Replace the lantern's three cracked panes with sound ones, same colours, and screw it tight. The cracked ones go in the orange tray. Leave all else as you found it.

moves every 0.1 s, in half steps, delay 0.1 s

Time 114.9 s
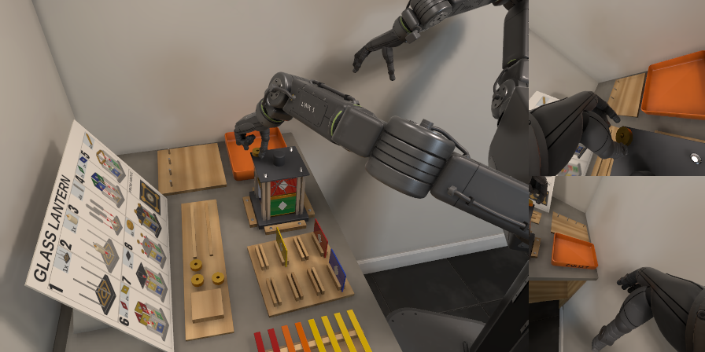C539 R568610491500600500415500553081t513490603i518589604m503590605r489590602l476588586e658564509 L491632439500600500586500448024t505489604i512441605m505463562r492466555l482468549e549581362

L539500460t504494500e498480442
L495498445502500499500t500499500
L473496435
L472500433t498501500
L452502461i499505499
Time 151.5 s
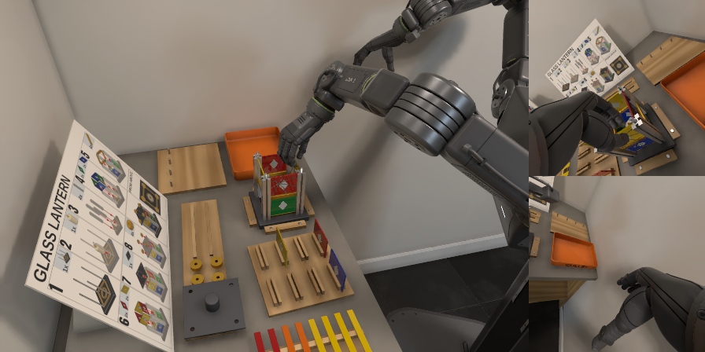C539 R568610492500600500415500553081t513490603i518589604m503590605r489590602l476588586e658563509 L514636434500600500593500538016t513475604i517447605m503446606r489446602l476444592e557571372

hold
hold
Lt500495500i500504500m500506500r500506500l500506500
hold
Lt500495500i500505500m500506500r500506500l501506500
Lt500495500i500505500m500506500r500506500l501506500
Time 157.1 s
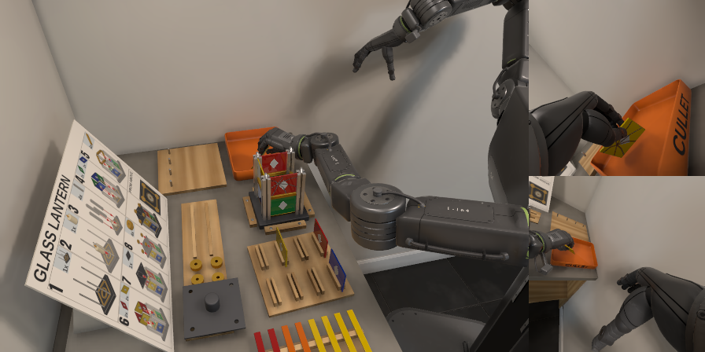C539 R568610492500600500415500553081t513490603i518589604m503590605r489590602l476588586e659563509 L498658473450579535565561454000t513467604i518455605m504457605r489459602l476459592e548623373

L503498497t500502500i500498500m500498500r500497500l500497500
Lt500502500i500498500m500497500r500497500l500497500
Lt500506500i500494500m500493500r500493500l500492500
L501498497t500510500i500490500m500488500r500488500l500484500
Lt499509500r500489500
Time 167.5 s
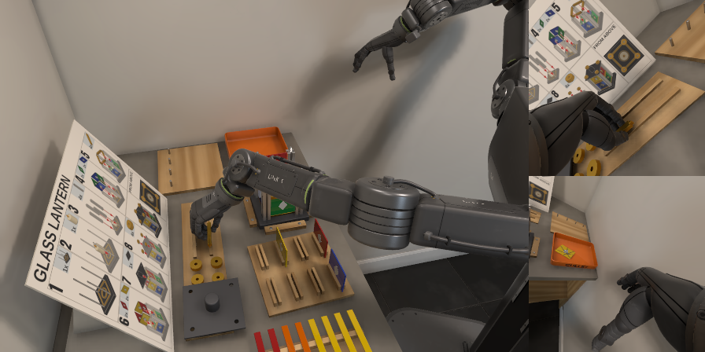C539 R568610492500600500415500553081t513490603i518589604m503590605r489590602l476588586e659563509 L464664403498600499599502516005t513472604i518455605m504454606r490453602l477454592e543603356

hold
L503506497t499493498i499503499m500503499
Lt500498500i500501500m500501500
Lt500501500i500499500m500499500r500499500l500499500
Lt500501500m500499500r500498500l500498500
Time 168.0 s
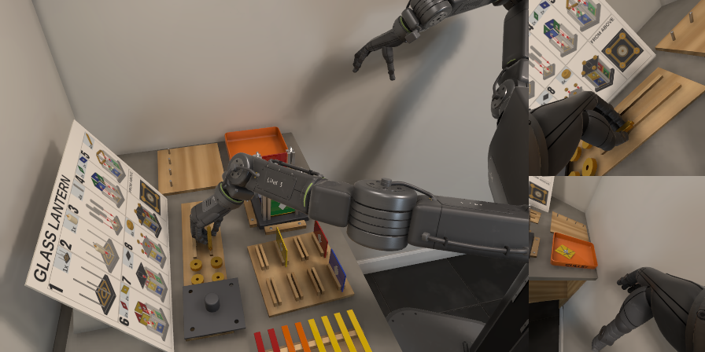C539 R568610492500600500415500553081t513490603i518589604m503590605r489590602l476588586e659563509 L464667403498600499599502517006t513473605i518454605m504454606r490453602l477454592e543605357

Lt500502500i500498500m500498500r500497500l500497500
Lt500502500i500497500m500497500r500497500l500497500
Lt500505500i500493500m500493500r500493500l500493500
Li500492500m500491499r500493500l499491500
Lt500502499i500493500r500494500
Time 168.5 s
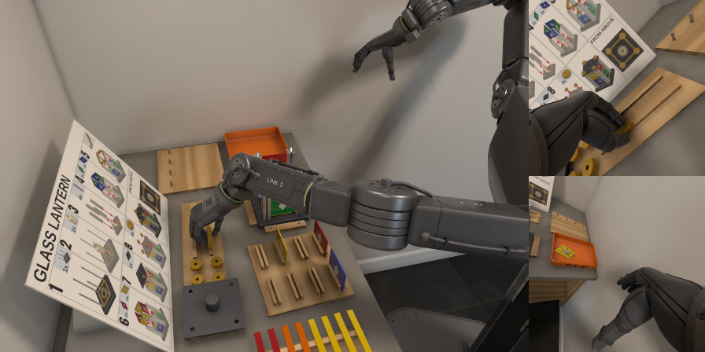C539 R568610492500600500415500553081t513490603i518589604m503590605r489590602l476588586e659563509 L464667403498600499599502517015t513477605i518449605m504449606r490448602l477448592e543605357

hold
Ll500498500
hold
hold
Lt500500501
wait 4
L503484497t500498499r500503500l500503500
L503466497t500494499i500502500m500501500
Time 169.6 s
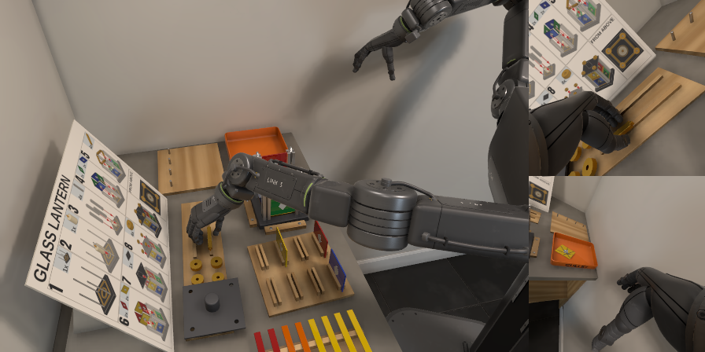C539 R568610492500600500415500553081t513490603i518589604m503590605r489590602l476588586e659563509 L464667403498600499599502517022t513478605i518444605m504443605r490443602l477441592e543605357

L503434497500498500500t500498500i500501500m500502500r500501500l500502500
L503406497500494500500t500498500m500501500r500501500l500501500
L509384501500492500500t500494498i499503499m500502499e508442504
L517376507502492499500t500499500i499500500m499500500e511434507
L533378517502490499500t500496499i500502500m500501500
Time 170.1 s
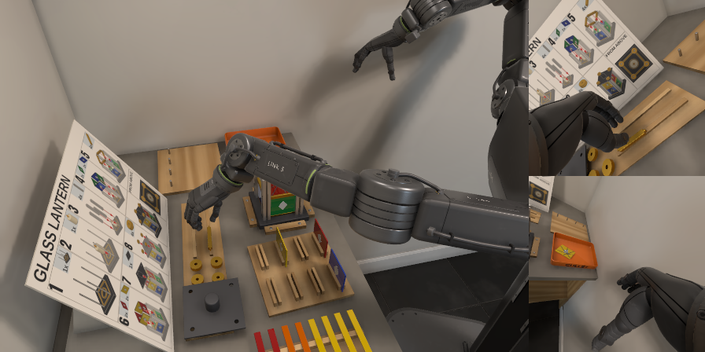C539 R568610492500600500415500553081t513490603i518589604m503590605r489590602l476588586e659563509 L465652403498600499598502520016t513473604i518445605m504445605r490446602l477444592e543598355

L549386526502490499500t501493498i500504499m500502499
L568404541500490500500t500503501i500500501m500501501
L584422550499490498500i500499501m500501501e527432518
L597446559499490498500m500500501e532428527
L607466562501490497500e536428534
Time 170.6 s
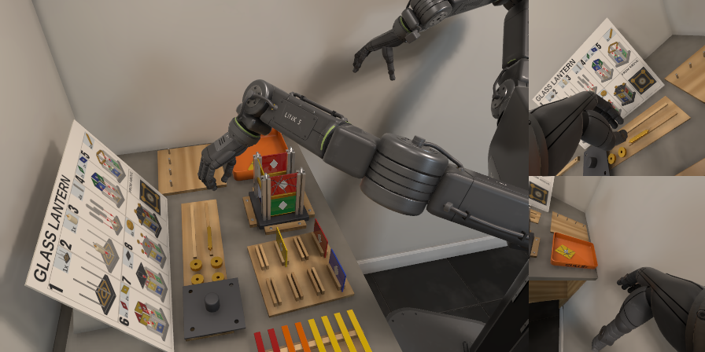C539 R568610492500600500415500553081t513490603i518589604m503590605r489590602l476588586e659563509 L475630410498600499596502527013t513472604i517447605m503446605r490446602l477444592e547583357

L612484565501490497500e541434541
L612494565501492497500e540444546
L612498565499492498500e541454550
L609500563499492498500
L596502557499492498500
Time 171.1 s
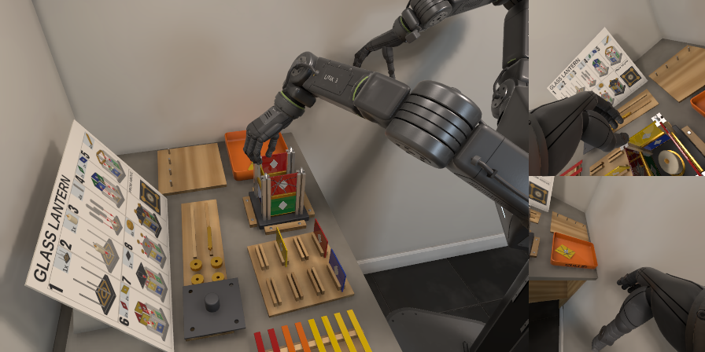C539 R568610492500600500415500553081t513490603i518589604m503590605r489590602l476588586e659563509 L498625424499600500594501533016t513475605i517446606m504446605r490446602l477444592e556569365

L580504545502494499500
L554512529502496499500
L532520515502496499500
hold
L506510500
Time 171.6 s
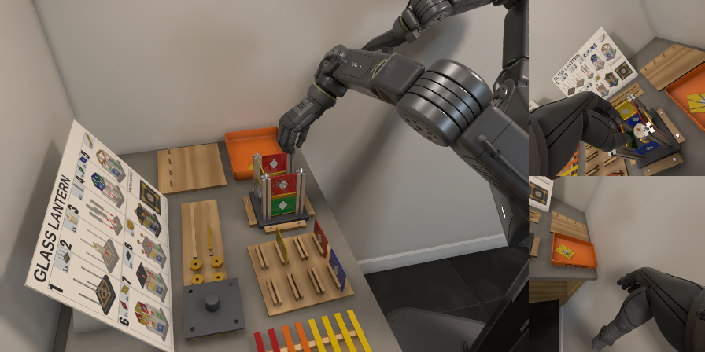C539 R568610492500600500415500553081t513490603i518589604m503590605r489590602l476588586e658563509 L514627434499600500593501537016t513475605i517446606m504446605r490446602l477444592e560566371

hold
hold
hold
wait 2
L501516497
L502536499500502500500e484526503
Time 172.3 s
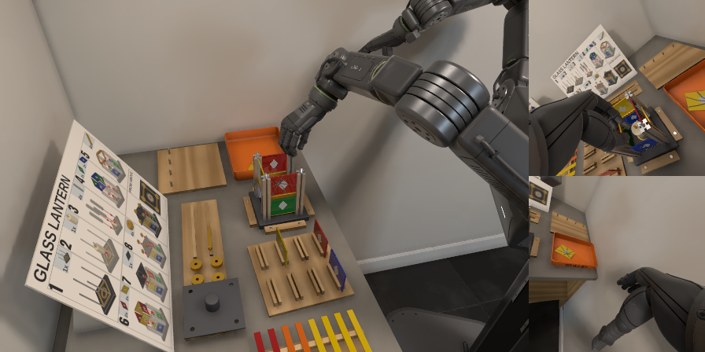C539 R568610492500600500415500553081t513490603i518589604m503590605r489590602l476588586e659563509 L514628434500600500593500538016t513475605i517446606m504446605r490446602l477444592e560567372

L502564499e473544502
L502580499e467556502
L501590497e465564503
L501590497e468566504
L501574497500500500500e476556504
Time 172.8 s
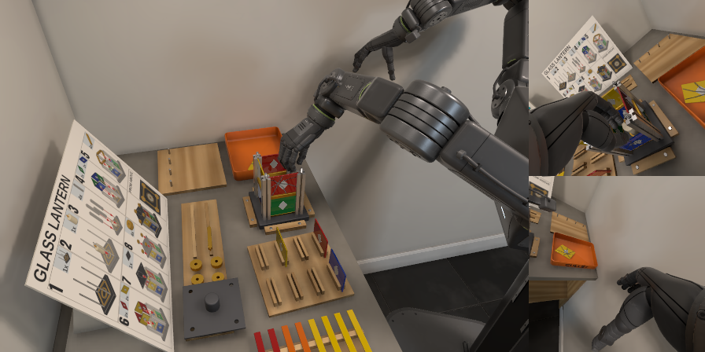C539 R568610492500600500415500553081t513490603i518589604m503590605r489590602l476588586e658563509 L514642434500600500593500537016t513475605i517446606m504446605r490446602l477444592e555575372

L501554497e484542503
L501528497
L503512497
hold
hold
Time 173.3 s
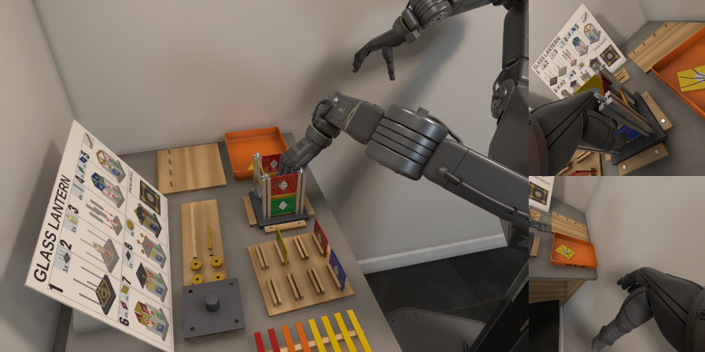C539 R568610492500600500415500553081t513490603i518589604m503590605r489590602l476588586e659563509 L514653434500600500593500537016t513475605i517446606m504446605r490446602l477444592e551583373

Lt500495500i500506500m500505500r500504500
hold
Lt500495500i500507500m500506500r500504500
Lt500495500i500507500m500506500r500504500
Lt500495500i500507500m500506500r500504500
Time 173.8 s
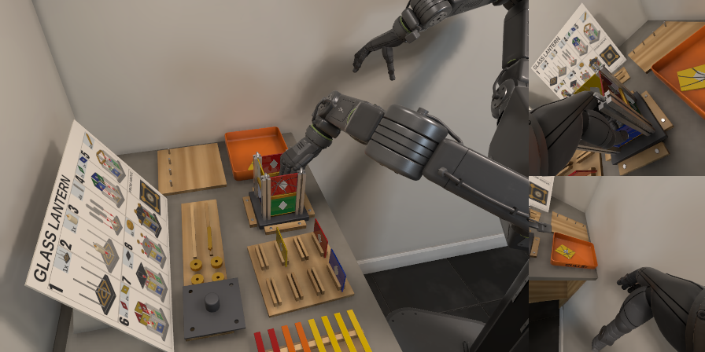C539 R568610492500600500415500553081t513490603i518589604m503590605r489590602l476588586e659563509 L514653434500600499593500537006t513470605i517452606m504451606r490450602l477444592e551583373

Lt500495500m500506500r500504500
Lt500497499m500502499r500507500
Lt501492497i500505499m500502498r500501500
Lt501487494i499507497m500503497r500502499l500501500
Lt502485494i499508497r501504498
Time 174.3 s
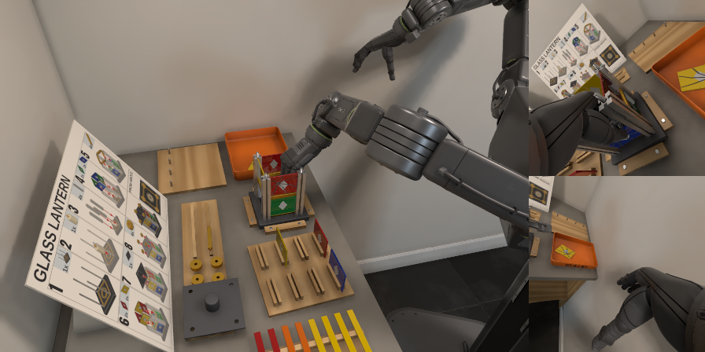C539 R568610492500600500415500553081t513490603i518589604m503590605r489590602l476588586e659563509 L514653434500600499593500537000t513468605i518456606m503455606r489454603l477444592e551583373

Lt502485494i499508497m500505498r501503499
hold
L503498497502508499500
L503498497500522500500t502485495l500501500
L501488497500528500500e504476486
L501472497e512464492
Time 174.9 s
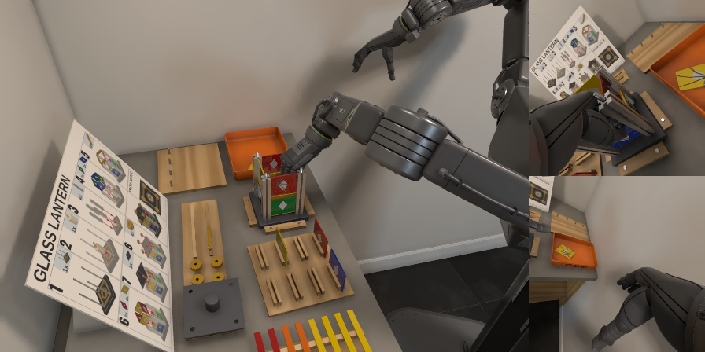C539 R568610492500600500415500553081t513490603i518589604m503590605r489590602l476588586e659563509 L514653434500600499595500533000t513468604i518458606m503455606r490454602l477445592e551583371

L501446497500510500500e520452496
L504420499500504500500t501489496i500506498m501502499e527444498
L502400499e532438494
L501390497500502500500i499506498e535438493
L503386497500502500500t501488496m500503499e535442493
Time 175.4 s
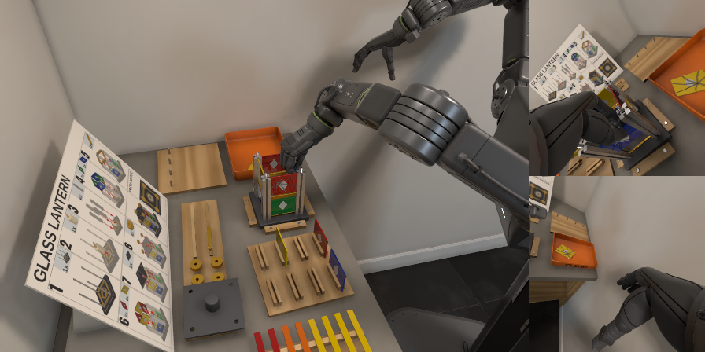C539 R568610492500600500415500553081t513490603i518589604m503590605r489590602l476588586e659563509 L514641434500600499597500523000t513468605i519457606m504456605r490455602l477446592e555572370

L503388497t501486495i499508497e534448493
L502388499501506504500t501485495e532454494
L499388504502510512500t501485494i499509496m500504498
L497400518500514519500
L492422534500516525500i498510496e509496514
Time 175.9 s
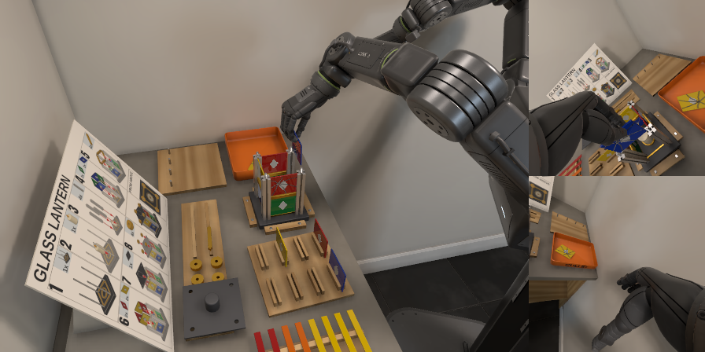C539 R568610492500600500415500553081t513490603i518589604m503590605r489590602l476588586e658563509 L514617435498600499598502520000t513467605i519456606m503456606r490455602l477446592e563561368

L485460557499516530500e490528533
L474496582502518531500e475560552
L465528600502518531500e471584571
L464548609502518531500e476600581
L465566606502518533500e481612582
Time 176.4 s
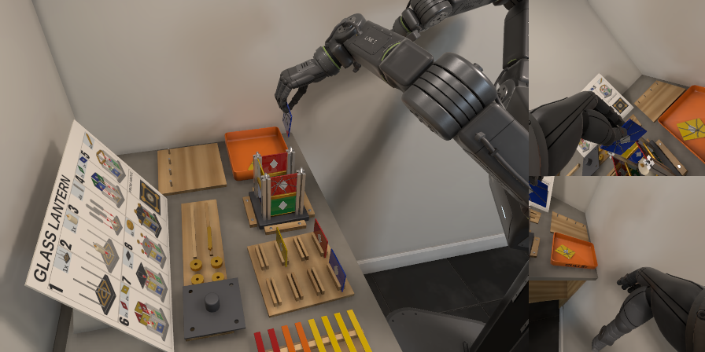C539 R568610492500600500415500553081t513490603i518589604m503590605r489590602l476588586e658563509 L509609448478597500597522508000t513466604i518456606m503456606r490455602l477446592e561567375

L469582598503520535500e484620575
L475598584501522535500e487622557
L480614568501522535500e486628542
L488624548501522535500e485630524
L495630529502520533500e484632507
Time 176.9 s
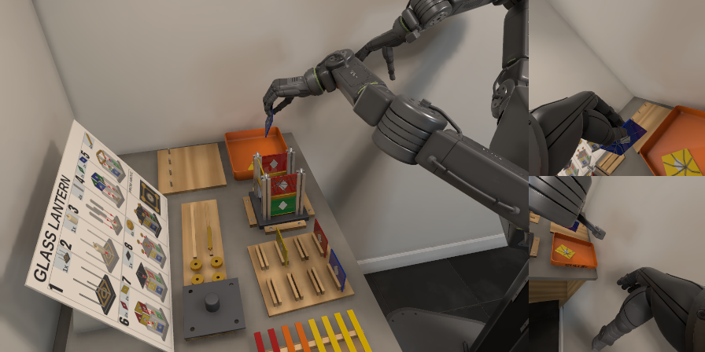C539 R568610492500600500415500553081t513490603i518589604m503590605r489590602l476588586e658563509 L501626469456589505589545494000t513466604i518456606m503456606r490455602l477446592e558591390

Re500500500 L501616515503518528500e488618496
L503590503503512522500e493594492
L506558498502508514500t500489496i499510497e498560492
Lt499491497i499509497m501503498e499536498
L503510497
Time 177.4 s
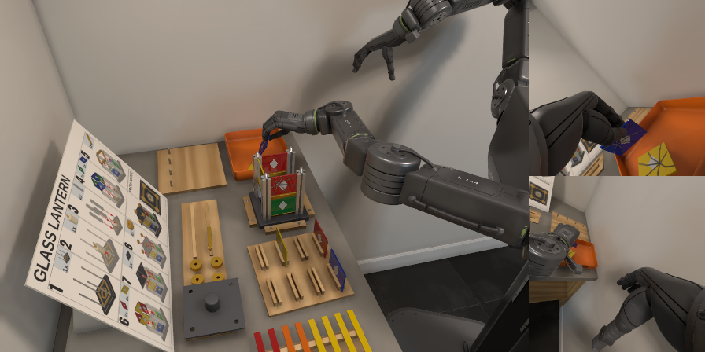C539 R568610492500600500415500553081t513490603i518589604m503590605r489590602l476588586e659563509 L500648473440579511578561485000t513466604i518455606m503456606r490455602l477446592e555613390

Li499507498
Lt500489496m500502499
L501498497
hold
hold
L501508497
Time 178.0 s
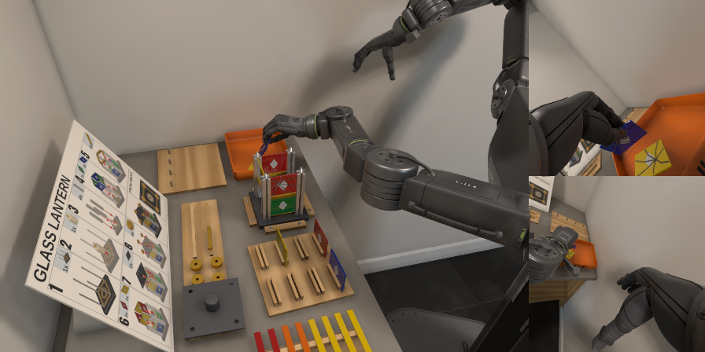C539 R568610492500600500415500553081t513490603i518589604m503590605r489590602l476588586e659563509 L500649473440579512577562485000t513468605i517457606m504456605r490455602l477446592e555615389

L501520497
L501534497e508538506
L501540497e510546505
L503538497e510546505
L503530497t501491497i500505498m500502499e509534503
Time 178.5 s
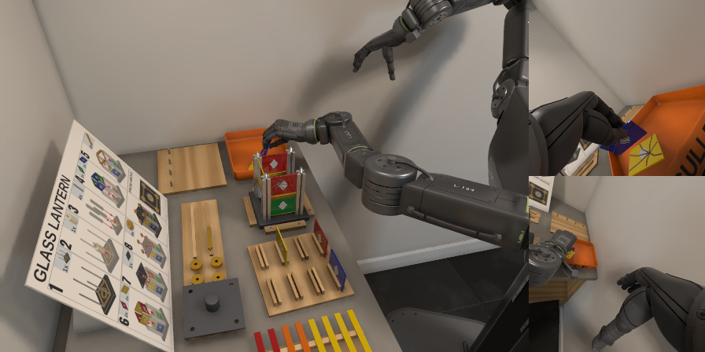C539 R568610492500600500415500553081t513490603i518589604m503590605r489590602l476588586e659563509 L500654473440579512577561485000t513468605i517457606m504456605r490455602l477446592e556620390

L503516497t500497499i500501500m500501500e506522500
Lt500501500i500499500m500499500r500499500l500499500
Lt500501500i500498501m500498500r500498500l500498500
L501498497t500502500i500498501m500498500r500497500l500497500
Lt500502500i500497501m500497500r500497500l500497500
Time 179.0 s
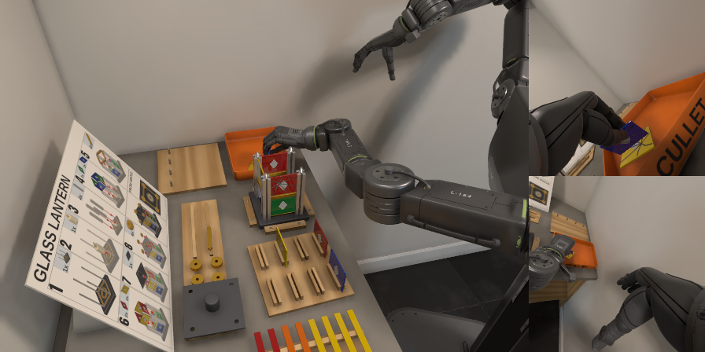C539 R568610492500600500415500553081t513490603i518589604m503590605r489590602l476588586e659563509 L500658473440579512577562485001t513470605i517456606m504455605r490455602l477445592e557624389

Lt500505500i499493500m500494500r500494500l500494500
Lt500510500i500486501m500489500r500491500l500490500
Li500489499r500491500
Li501490499l500496500
Ll500501500
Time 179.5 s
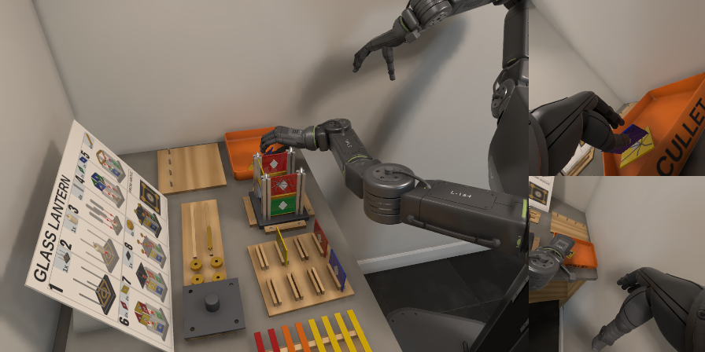C539 R568610492500600500415500553081t513490603i518589604m503590605r489590602l476588586e659563509 L500658473440579512577562485020t512478605i517446608m504445605r490445602l476435592e557624390

Li501497499l500503500
Ll501504500
Ll501504500
hold
Ll500502500
hold
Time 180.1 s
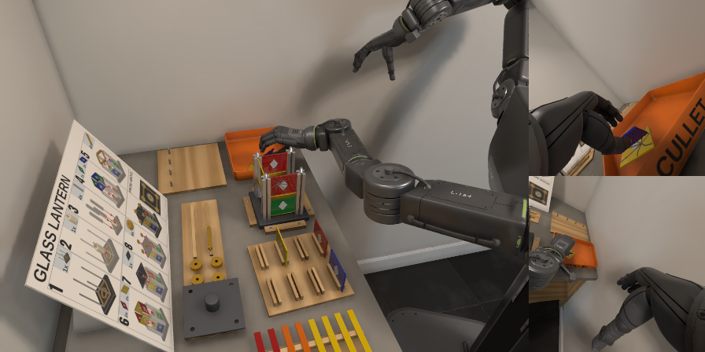C539 R568610492500600500415500553081t513490603i518589604m503590605r489590602l476588586e659563509 L500658473440579512577562485026t512481605i518442606m504443606r490442602l477440592e557624390

hold
L501482497t500497500i500502500m500501500r499503500l500504500
L503460497499498498500t501493498i500504499m500502499e498496501
L504424492501492491500t500496500i500504500m500503500r500501500l500502500
L504396486502488487500t500497499i500502499m500501499r500501500l500501500
L509382476503486484500t500494499i499503499m500502500l500501500e483400493
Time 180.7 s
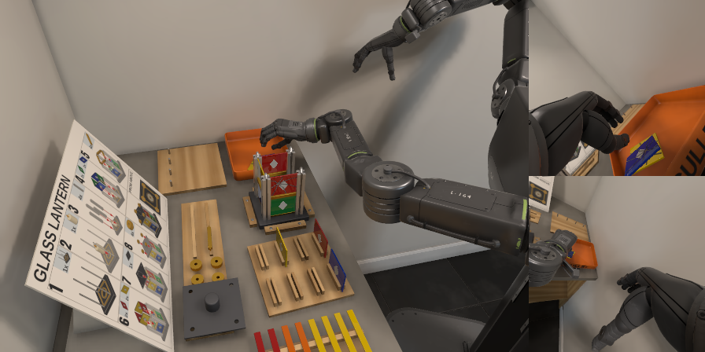C539 R568610492500600500415500553081t513490603i518589604m503590605r489590602l476588586e659563509 L500650473442581511579559487018t513476604i518446605m504445605r489445602l477443592e556623389

L512386467501486483500t500501500i500501500m499500500e488350489
L519394448502484480500t500496499i500503500m500501500r500501500e496314480
L524402420501480479500t500502501i500499501m500501500e508310460
L533418396503478476500t500498500i500501500e515326443
L540440378501476477500t500502501i500498500e519350424
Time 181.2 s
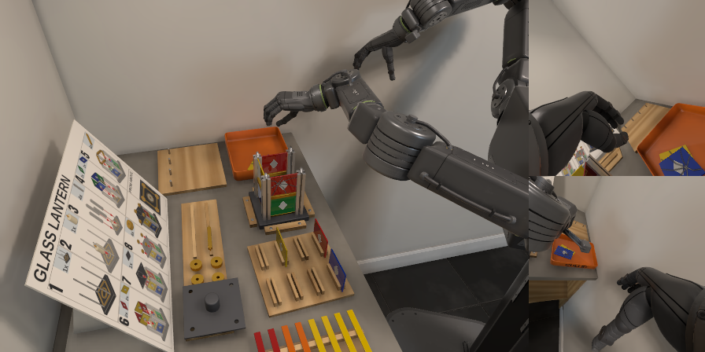C539 R568610492500600499415500553081t513490603i518589604m503590605r489590602l476588586e659563509 L504628463452587507587548497014t513474604i518448605m503446605r489446602l477444592e554593385

L543464368501478477500i500499500e519378418
L544484366501480477500e525394414
L544500366499482479500e534402417
L546508365500484481500e544406422
L546512363500484481500e543420421
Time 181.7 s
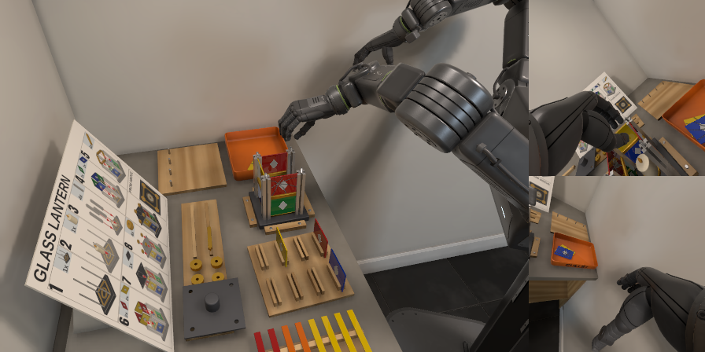C539 R568610492500600499415500553081t513490603i518589604m503590605r489590602l476588586e659563509 L513623436465594502593535510016t513475605i518446605m503446605r489446602l477444592e559566367

L548512362500482481500e532442412
L546514363500482481500e523462404
L546514363500484481500e532464405
L544516364500484481500e536468404
L546518365502484480500e532480399
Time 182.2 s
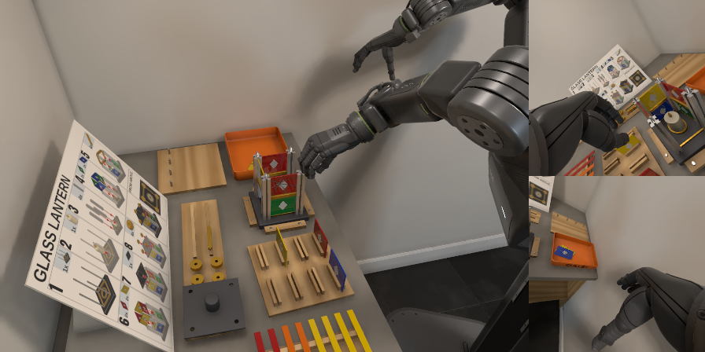C539 R568610492500600499415500553081t513490603i518589604m503590605r489590602l476588586e659563509 L524625407477597500595523521016t513475605i518446605m503446605r489446602l477444592e566553348

L546530371501482479500e520498401
L542552379501482479500
L534576398501480477500
L523600423501480479500
L515602451500484481500
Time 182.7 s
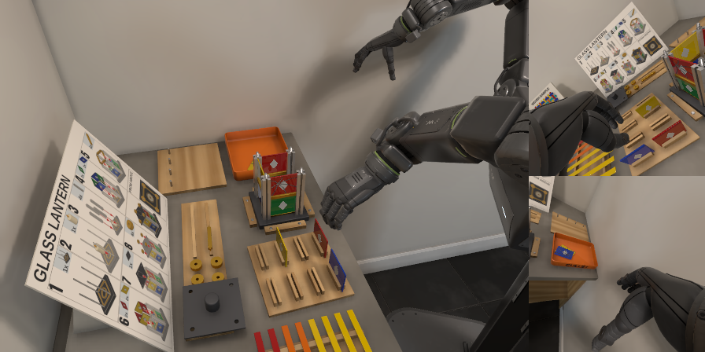C539 R568610491500600499415500553081t513490603i518589604m503590605r489590602l476588586e659563509 L533635382492600500594508534016t513475605i518446605m503446605r489446602l477444592e570552328

L508586474499488485500e460536513
L504556488e473522515
L503528495
hold
hold
